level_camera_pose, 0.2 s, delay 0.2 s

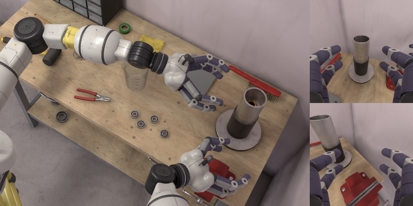R 366 1413 550, 84 41 36, 39 0 -92, 130, tips 29 -78 234, 29 78 235, -29 77 234, -29 -78 235. L 322 1326 835, 93 29 -23, -24 1 -97, 132, tips 29 79 235, 29 -79 235, -29 -79 235, -29 78 234. Camera 1636, 5 87 50, 100 -5 0
R592853388584541536539500408130t500500500i500500500m500500500r500500500 L581832459593529477476501403132t500500500i500500500m500500500r500500500

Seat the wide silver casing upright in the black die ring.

R592853387584541535539500408130 L578831459592530476475500403132
